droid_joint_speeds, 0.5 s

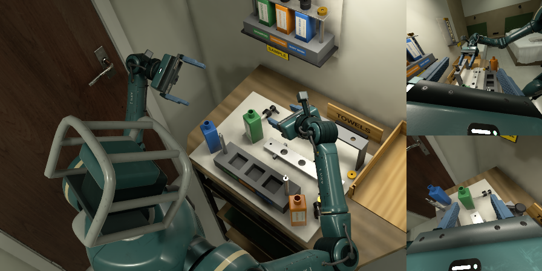R joints 55 22 -44 87 -99 62 -30, 566 17 217, 26 82 -51, 95 -31 0, 72. L joints 31 28 20 102 -70 97 -64, 441 244 340, 19 -98 -7, -90 -15 -40, 110. Torso joints 406. Base. Camera -20 -464 1203, 32 51 -80, 66 -72 -20

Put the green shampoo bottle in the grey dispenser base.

[-0.08, -0.19, -0.16, 0.10, -0.35, -0.12, 0.30, 0.35, 0.00, 0.00, 0.00, 0.00, 0.00, 0.00, 0.00, 0.00, -0.001, 0.000, 0.000, 0.000]
